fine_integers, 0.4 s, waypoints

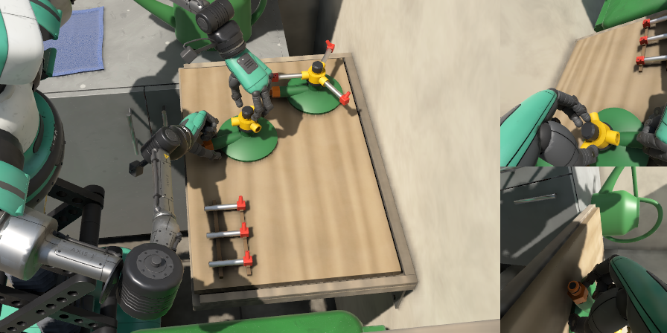R 417 138 39, 66 10 -75, -14 99 1, 25, tips 15 19 124, 15 74 125, 6 44 74, -10 40 66, -21 39 60. L 496 175 119, 0 1 -100, -72 69 1, 34, tips 15 -22 124, 24 -72 125, 6 -71 125, -10 -41 63, -22 -39 56. Base. Camera 436 -788 1191, 4 60 -80, 100 -6 1
41684,13841,3907,-1657,24072,733,2489,1459,1910,12414,1513,7446,12515,596,4351,7438,-990,4040,6607,-2149,3897,5956,49620,17522,11931,-12379,28865,114,3447,1493,-2214,12410,2351,-7175,12497,614,-7146,12474,-991,-4115,6340,-2174,-3894,5605,0,0,0

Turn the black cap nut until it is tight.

41705,13821,3939,-1654,24069,729,2503,1467,1904,12415,1496,7430,12483,561,4363,7398,-1021,4044,6654,-2079,3857,5913,49170,17432,11901,-23241,21199,-18,3441,1507,-2195,12412,2396,-7243,12544,612,-7162,12469,-988,-3998,6552,-2075,-3892,5922,20,1,0
